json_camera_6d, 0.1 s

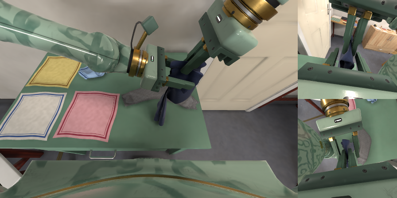R 92 -79 278, -41 44 80, 4 -87 50, 7. L 102 -61 304, 95 18 24, -3 86 -51, 52. Base. Head 0 60. Camera 1303, 0 -50 -87
{"right": {"position": [0.092, -0.079, 0.278], "rotation": [-0.909, -0.242, -0.339, 0.045, -0.866, 0.498], "gripper": 0.007}, "left": {"position": [0.102, -0.061, 0.304], "rotation": [0.302, -0.476, -0.826, -0.035, 0.860, -0.509], "gripper": 0.052}, "base": [0.000, 0.000, 0.000], "head": [0.001, 1.047]}

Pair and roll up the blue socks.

{"right": {"position": [0.092, -0.079, 0.278], "rotation": [-0.909, -0.243, -0.339, 0.046, -0.866, 0.498], "gripper": 0.007}, "left": {"position": [0.103, -0.063, 0.305], "rotation": [0.302, -0.476, -0.826, -0.035, 0.860, -0.509], "gripper": 0.020}, "base": [0.000, 0.000, 0.000], "head": [0.001, 1.046]}
